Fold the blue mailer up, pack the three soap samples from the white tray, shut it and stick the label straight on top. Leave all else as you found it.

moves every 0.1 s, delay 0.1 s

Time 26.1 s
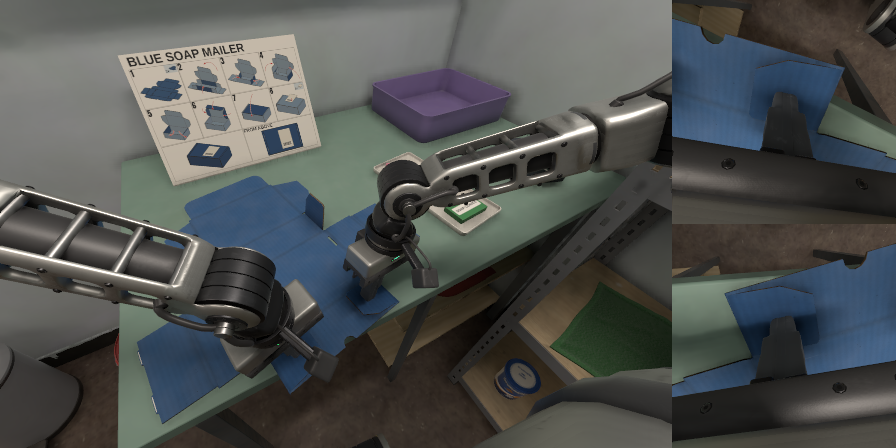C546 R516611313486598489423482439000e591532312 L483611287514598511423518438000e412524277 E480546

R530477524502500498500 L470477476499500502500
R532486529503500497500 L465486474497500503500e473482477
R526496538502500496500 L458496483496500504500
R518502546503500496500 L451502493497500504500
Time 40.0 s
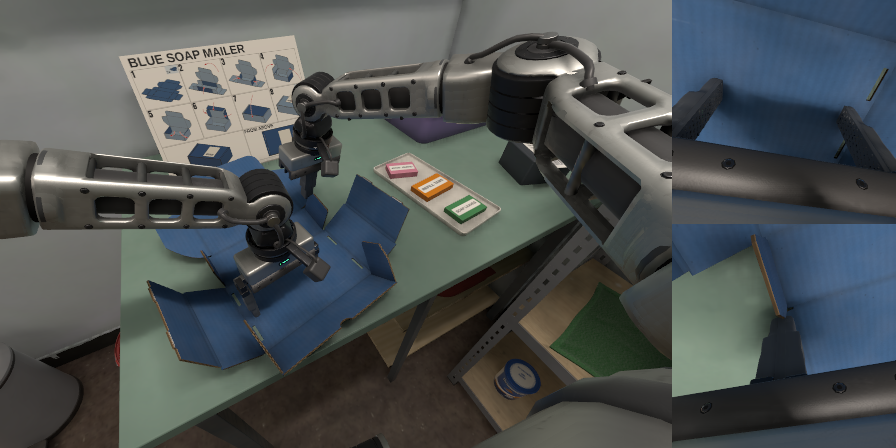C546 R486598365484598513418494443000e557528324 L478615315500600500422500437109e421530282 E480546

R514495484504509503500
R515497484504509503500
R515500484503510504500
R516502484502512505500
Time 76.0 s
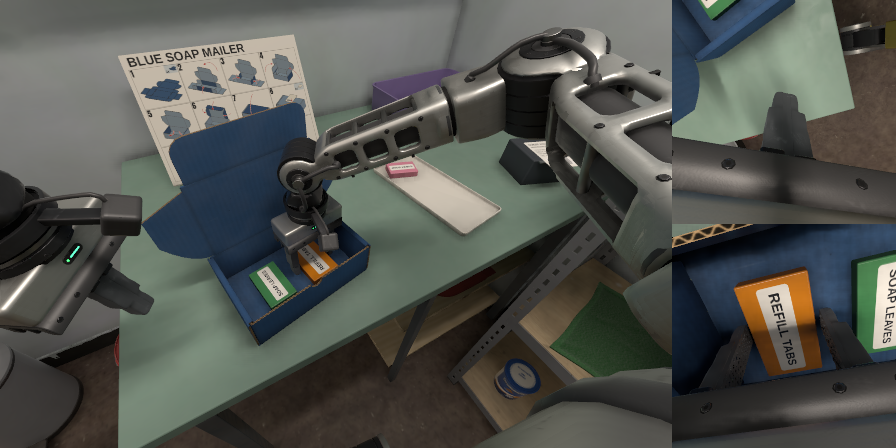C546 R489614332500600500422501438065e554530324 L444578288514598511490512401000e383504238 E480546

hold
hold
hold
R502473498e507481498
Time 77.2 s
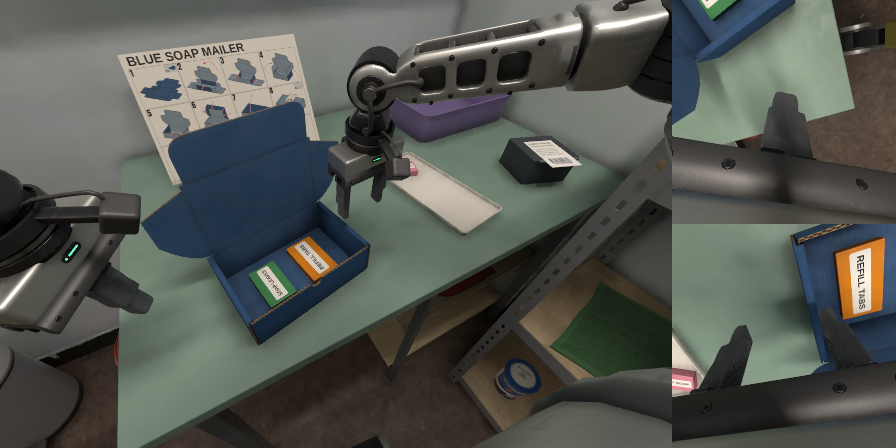C546 R517589348497600507417501445067e583518315 L444578288514598511490512401000e383504238 E480546

R543501548508510503521
R537501555510513504500
R531501559511515504509
R527503561512515505500
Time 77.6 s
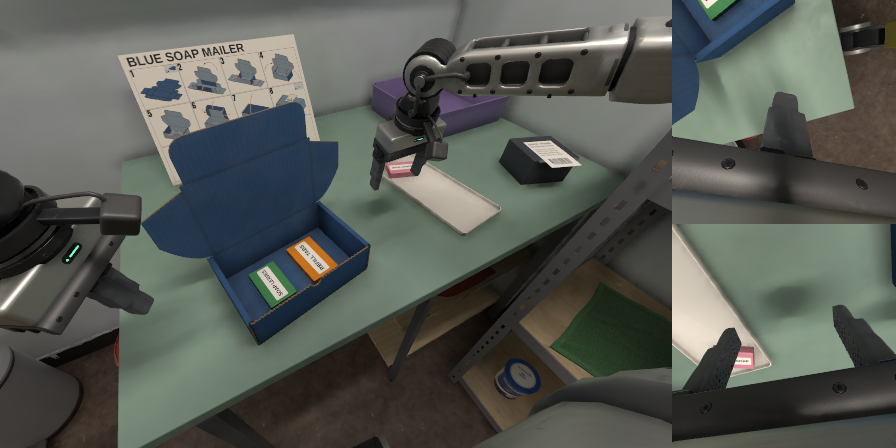C546 R535589374494597523407503464097e590522312 L444578288514598511490512401000e383504238 E480546

R525507562512515505500e492508506
R525513561512515505500e487510509
R522516556511514504500e484512509
R514511535507509503500
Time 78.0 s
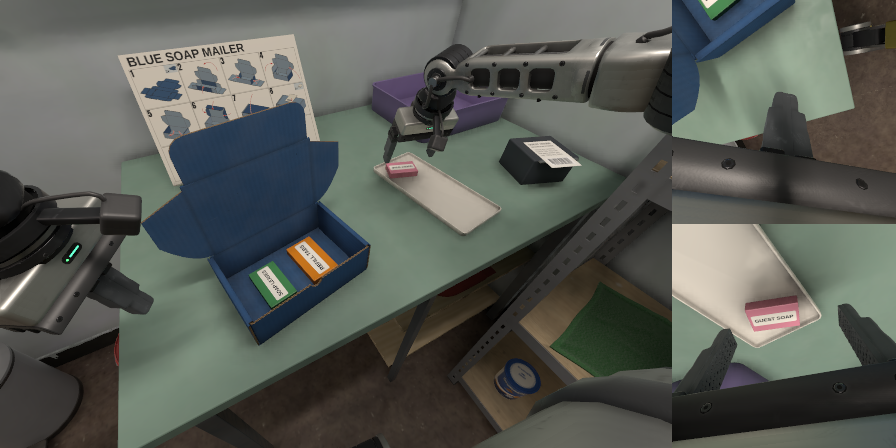C546 R545594396494593537402501482097e585527315 L444578288513598511490512401000e383504238 E480546

hold
hold
hold
hold
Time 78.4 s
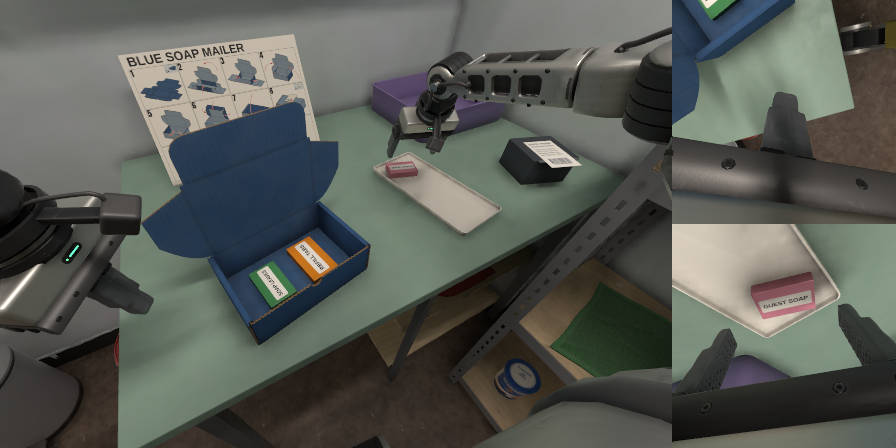C546 R546595399494592540401500485097e584527316 L444578288514598511490512401000e383504238 E480546

hold
R498515507501500500492
R497530514501500500489
R497533515
R498526513500501500500
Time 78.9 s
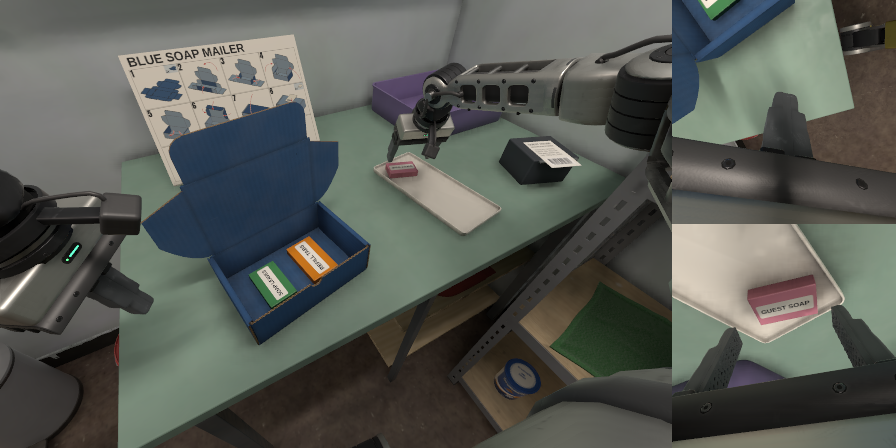C546 R545603403494591540401500485086e578533319 L444578288514598511490512401000e383504238 E480546

R498521510
R498518508
R499511504
R500504501
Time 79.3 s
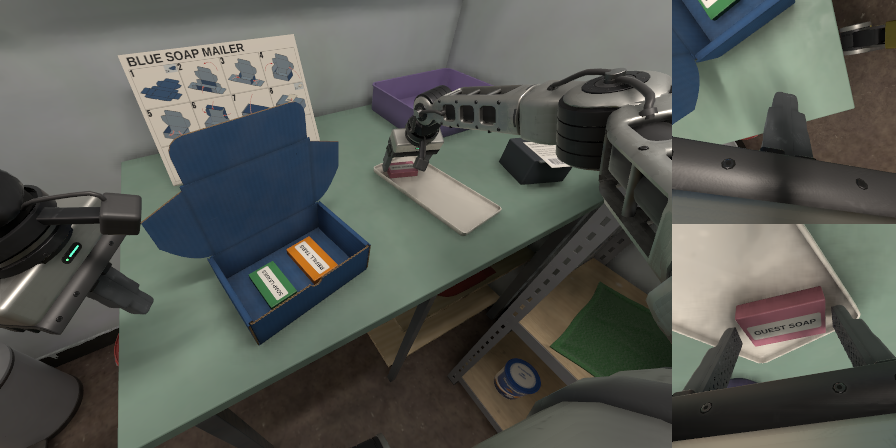C546 R545612407494591540401500486086e572539320 L444578288514598511490512401000e383504238 E480546

hold
R500500500500500500477
hold
hold
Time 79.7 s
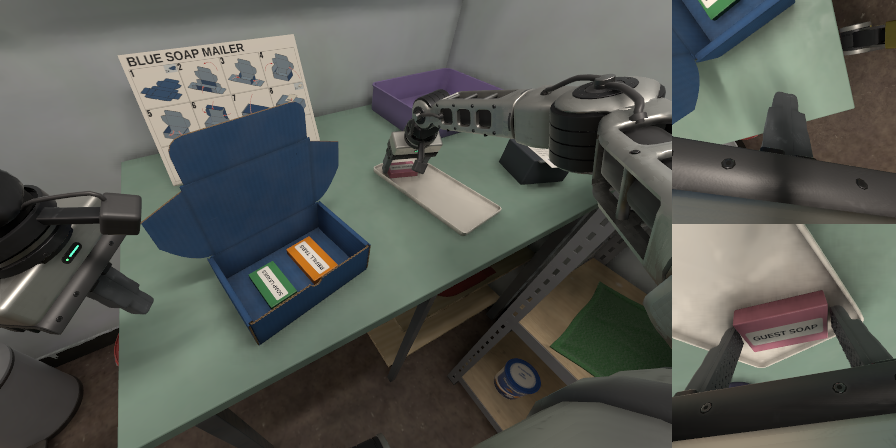C546 R545612407494591540401500486074e572539321 L444578288514598511490512401000e383504238 E480546

hold
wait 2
R500481500
R499462497500499500500
R494455484500496500500
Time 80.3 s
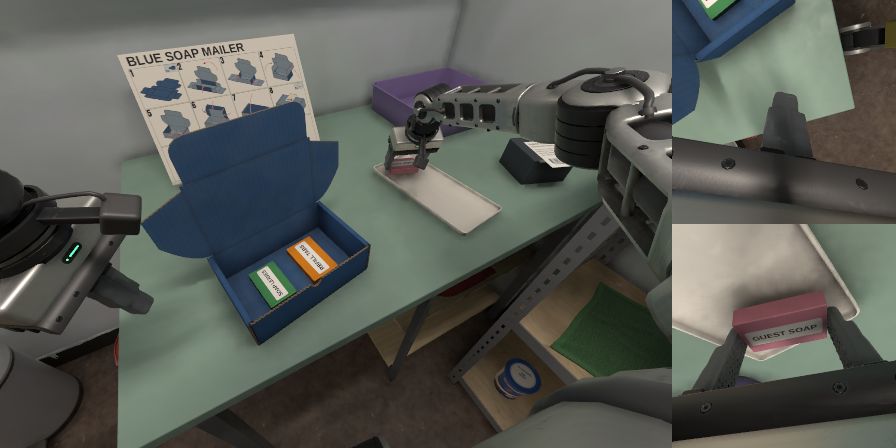C546 R544604406494591541401500486074e575535320 L444578288514598511490512401000e383504238 E480546

R488459469500492500500
R483467456499489500500
R480475446499487500500
R478486441499485500500e531488480
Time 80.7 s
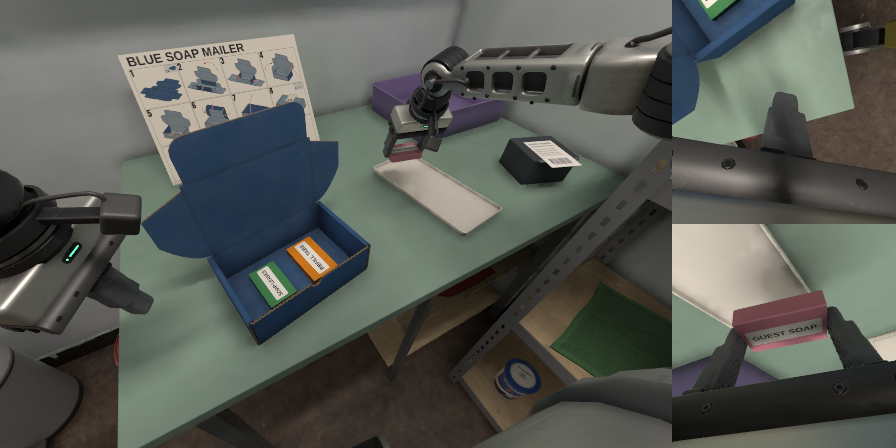C546 R537589386487591539405500468074e589525313 L444578288514598511490512401000e383504238 E480546

R476493439499485500500e525491482
R474498439499485500500
R471501440499486500500
R464502445500488500500
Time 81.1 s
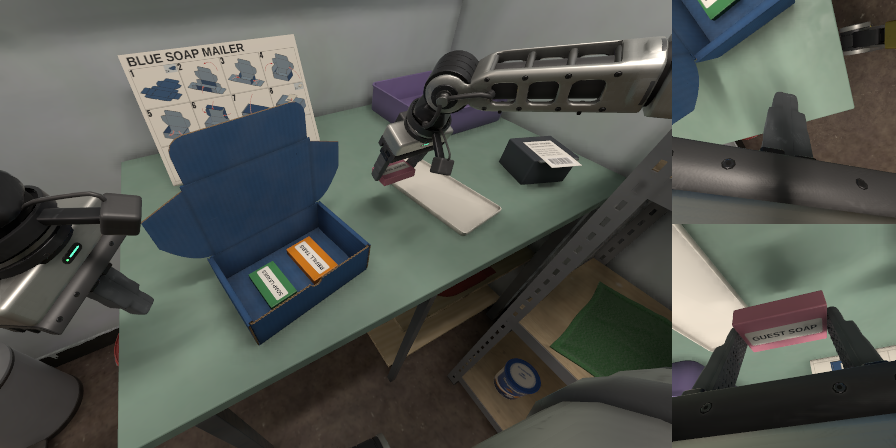C546 R525588360479591535414500449074e598523307 L444578288514598511490512401000e383504238 E480546

R457502450500490500500
R451501456499492500500e473491517
R447501461499494500500
R445501465499495500500
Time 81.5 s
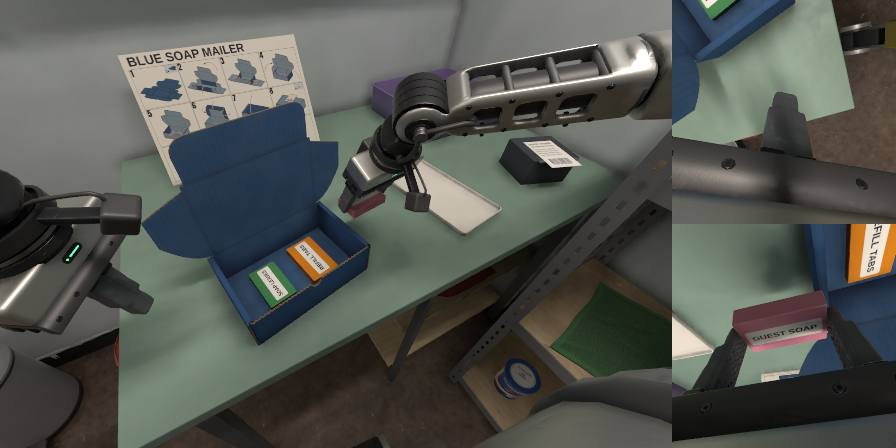C546 R503588342476591533420501440074e588520313 L444578288513598511490512401000e383504238 E480546

R447505468500496500500
R458518478500498501500
R472532489500499501500
R486537498e479516508
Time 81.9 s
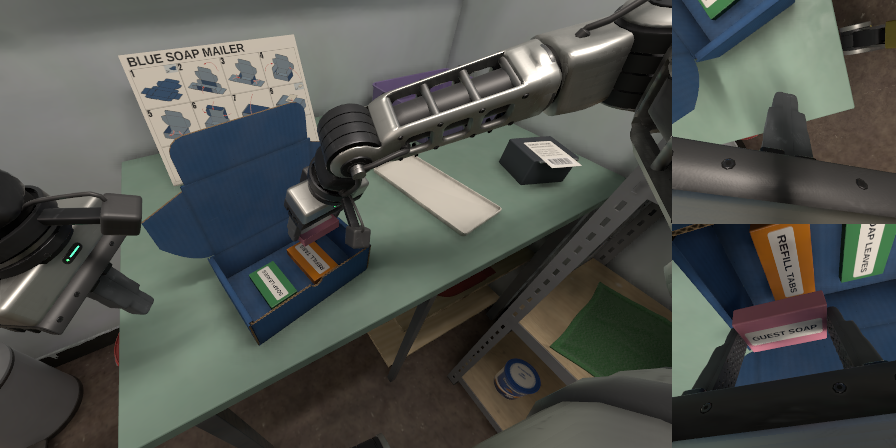C546 R488596334475591532422500438074e570522321 L444578288513598511490512401000e383504238 E480546

R494534502
R498526502
R500519501500499500510
R501510501
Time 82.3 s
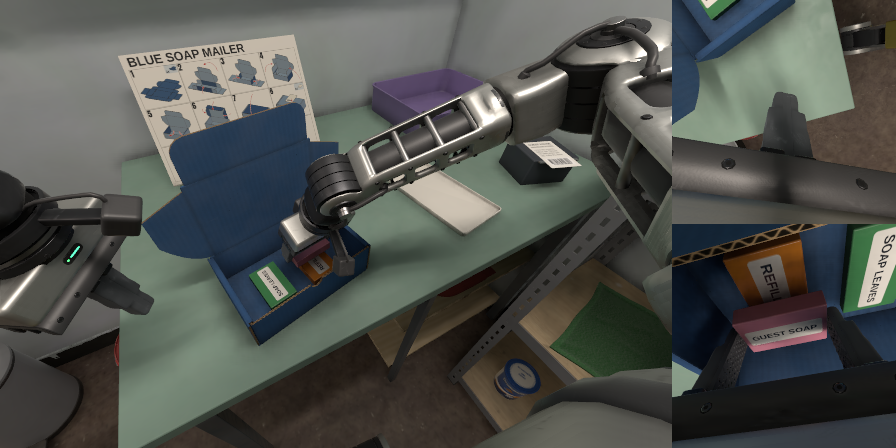C546 R486608335475591532422500437084e566528322 L444578288514598511490512401000e383504238 E480546

R501503500500500500500
hold
hold
hold
R503473496 L501485506499495500500
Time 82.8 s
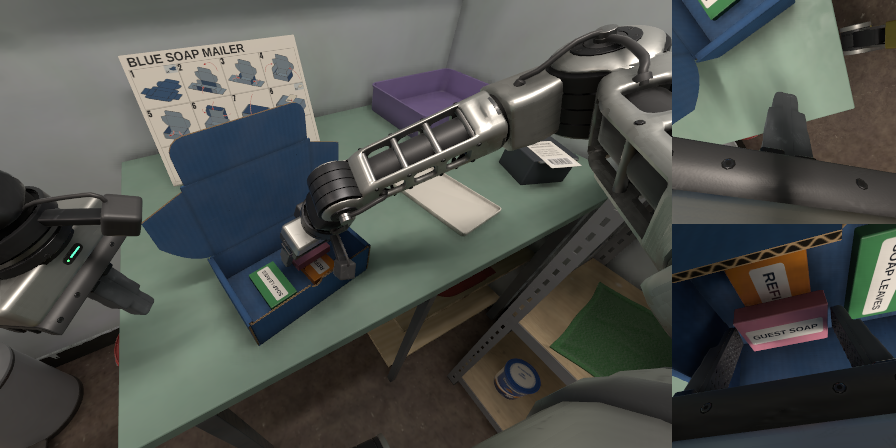C546 R487608334475591532422500438084e566529322 L444578288513599511491512401000e383504238 E480546

R509447494499501500488 L503470512497490501500
R521441500497506500500 L505464514497488501500
R533452510493511500476 L506465514497489501500
R544464521490516500500 L505465514497489501500
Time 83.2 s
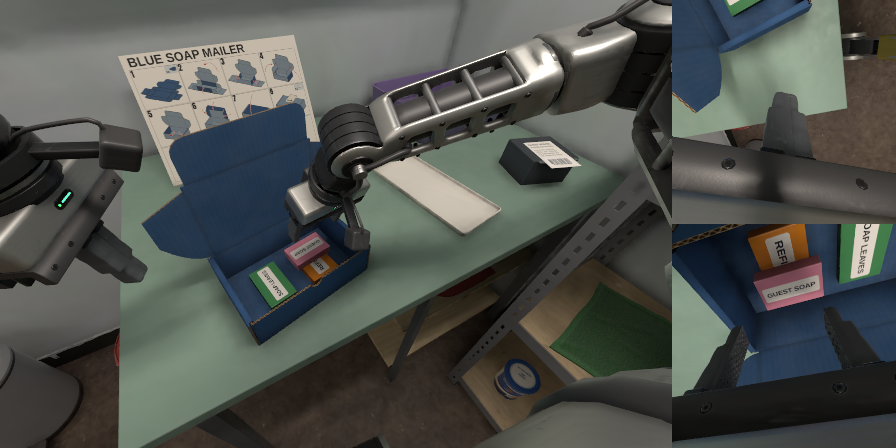C546 R495587335477593530417497444052e577518318 L446564294511599509506508401000e388498241 E480546

R551474528488521501485 L505465514497488501500e516481506
R549478530486524501500 L505465514497488501500e518481506
R542478529485526501494e518495488 L504466515497488501500
R526479526484528500500 L504468519497488501500
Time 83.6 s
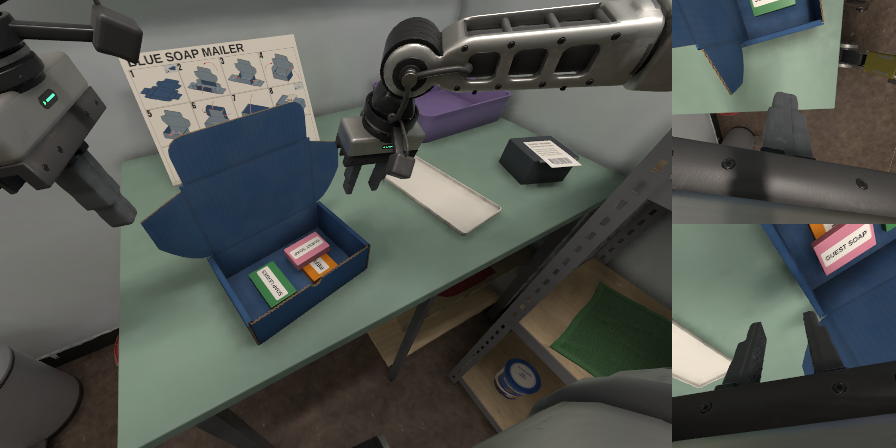C546 R515576347483597517404487477031e591517310 L448549300508600506524504403000e395490244 E480546

R511480523484530500500 L505471522496487501500
R500482520483530500500 L506478527496486502500
R494482518483530500500 L506484532497485502500
R490482517484529501500 L507492535497486501500
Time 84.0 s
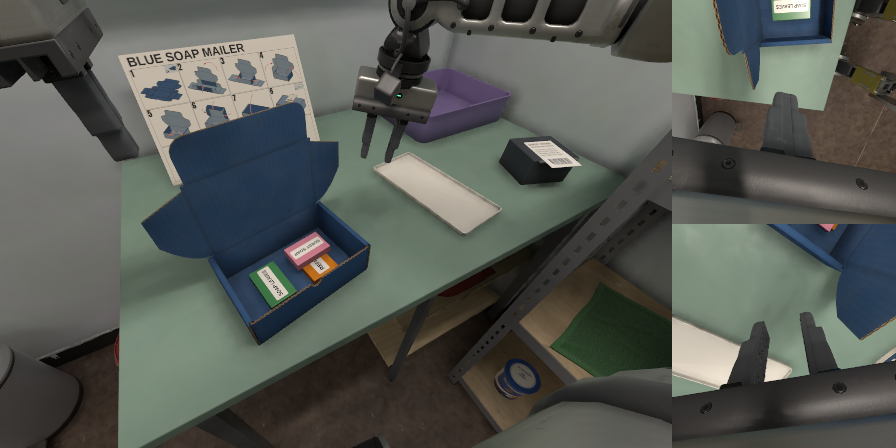C546 R517568356486599498404487525031e582514314 L451538311505600502543499410000e406486252 E480546

R488482517484529501497 L506498536497487501500
R486483517483530501500 L507501537497487502500
R483485516484529500500 L510502536497488501500
R473494514487525500500 L516505532498492501500
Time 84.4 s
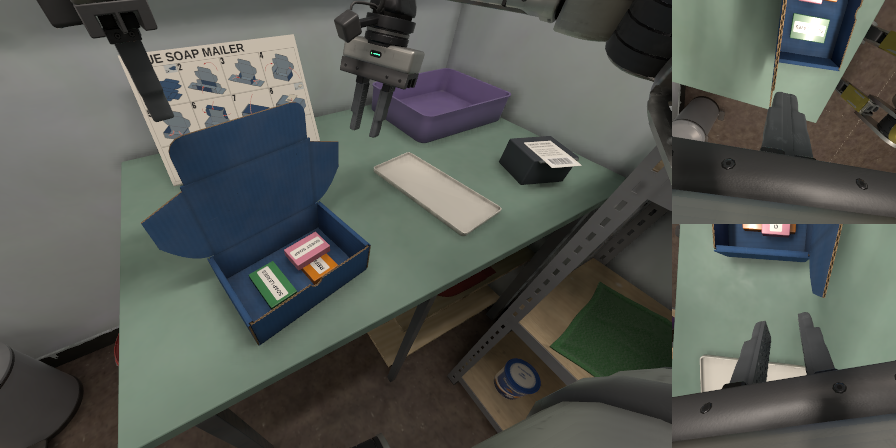C546 R511560363480596481425498566028e568513319 L454538327503600497560495420000e419489265 E480546

R465504511490519501500 L519508527500496501500
R475506506494510501500 L514506516
hold
R500500500
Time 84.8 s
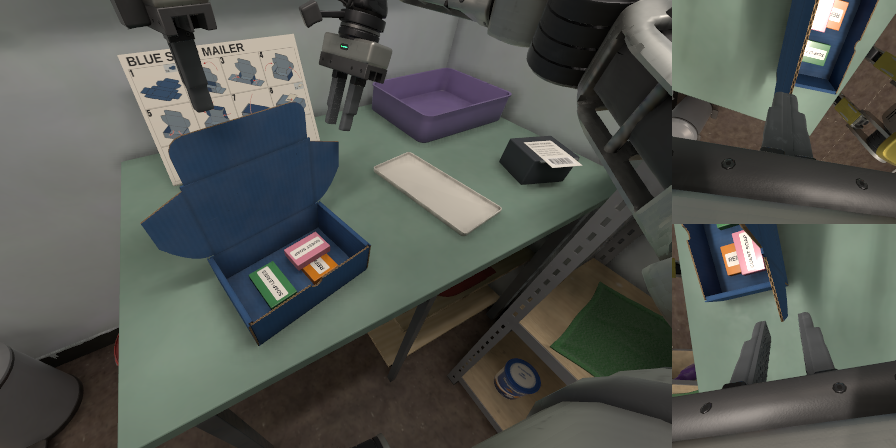C546 R501562366476594475437505578028e557516321 L460540334503600496563496422000e428492271 E480546

R500500500501500500500
R500500501
hold
hold
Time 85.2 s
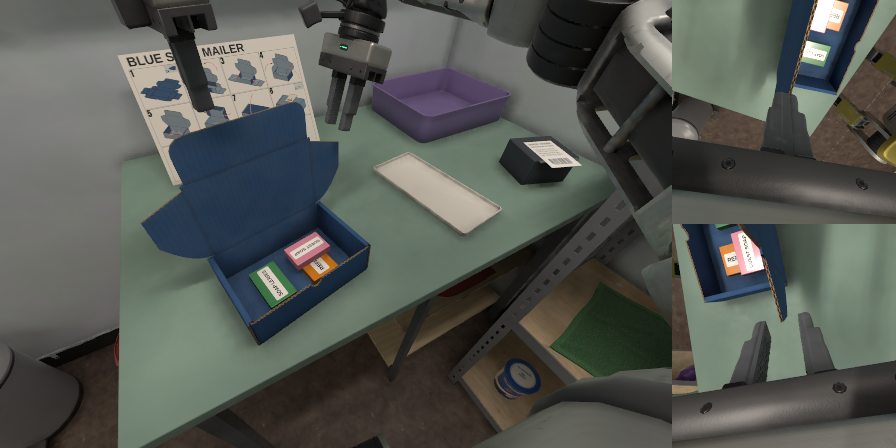C546 R501562366476594475437504578028e557516322 L460540334503600497563496422000e427492271 E480546

hold
R501500500
hold
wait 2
R501500499501501501500e507495498 L502507498501500501500e499497497
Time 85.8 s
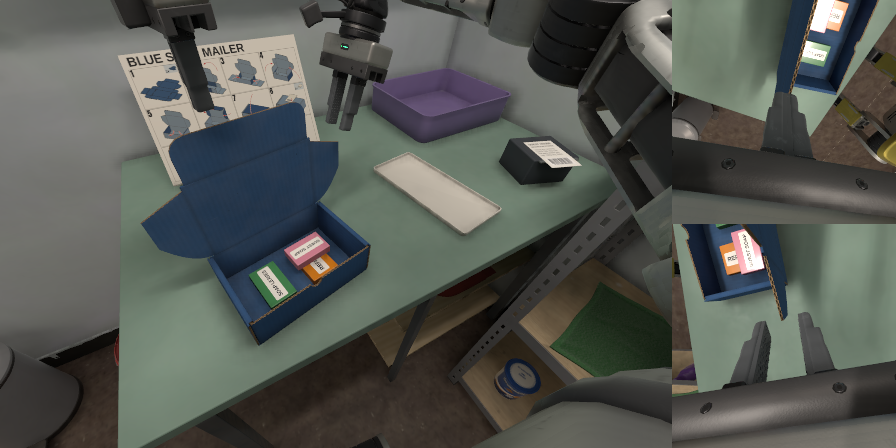C546 R501562366476594475437504578028e557516322 L460540334503600497563496422000e427492271 E480546

R503500497502501502500 L504514496502500502500e496496496
L503514496e496498497
L502510498
R499500500 L505507494
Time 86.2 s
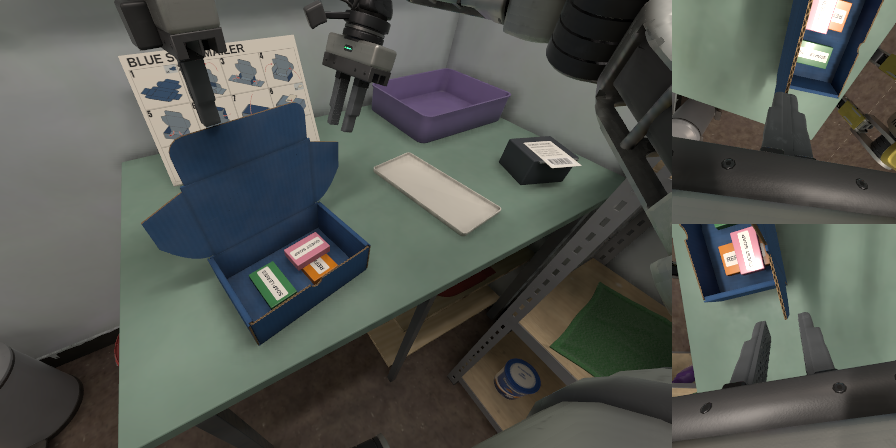C546 R502562365474594477438502578028e560514321 L461545333501600499563499422000e426491270 E480546

L511507487
L513511483
L513516484
L511521486
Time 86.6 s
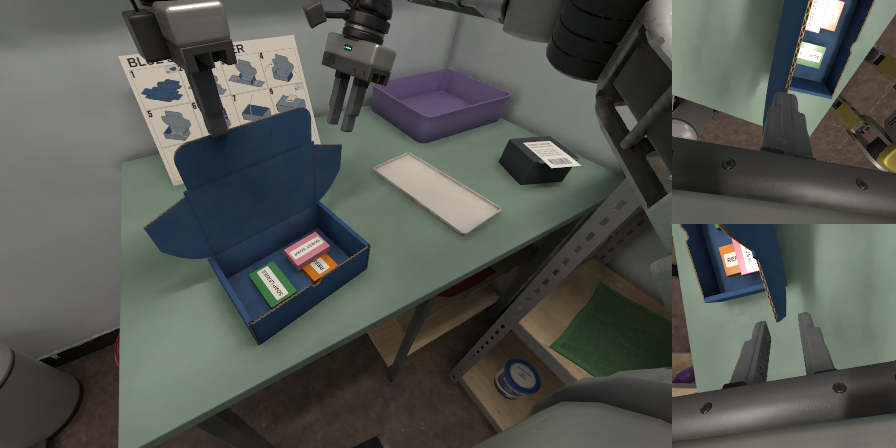C546 R502561365474594478438502578028e560514321 L466546327501600500563499422000e424489268 E480546

R500501502500500500500 L510526488
L508530491
L506527492
L505524494
